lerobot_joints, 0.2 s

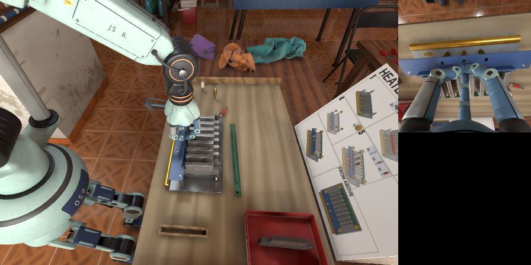R joints -16 15 108 -3 50 -37, 406 122 95, -4 0 -100, 58 82 -3, 0, tips 0 -7 146, 6 2 145, -9 6 146. Torso joints 217. Base. Camera 488 -250 566, -6 63 -77, 100 5 -3
{"j1.pos": -16.0, "j2.pos": 14.6, "j3.pos": 108.1, "j4.pos": -2.8, "j5.pos": 50.1, "j6.pos": -37.1, "grip.pos": 0, "thumb_x.pos": 0.0, "thumb_y.pos": -7.0, "thumb_z.pos": 145.9, "index_x.pos": 6.4, "index_y.pos": 2.0, "index_z.pos": 144.9, "middle_x.pos": -8.8, "middle_y.pos": 5.8, "middle_z.pos": 146.3, "t1.pos": 217.5, "forward.pos": 0.0, "left.pos": 0.0, "turn_left.pos": 0.0}

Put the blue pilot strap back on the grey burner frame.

{"j1.pos": -16.0, "j2.pos": 15.1, "j3.pos": 108.4, "j4.pos": -2.8, "j5.pos": 49.4, "j6.pos": -37.1, "grip.pos": 4, "thumb_x.pos": 0.0, "thumb_y.pos": 7.9, "thumb_z.pos": 136.9, "index_x.pos": -10.7, "index_y.pos": -6.5, "index_z.pos": 133.0, "middle_x.pos": 10.8, "middle_y.pos": -7.0, "middle_z.pos": 132.4, "t1.pos": 217.5, "forward.pos": 0.0, "left.pos": 0.1, "turn_left.pos": 0.0}
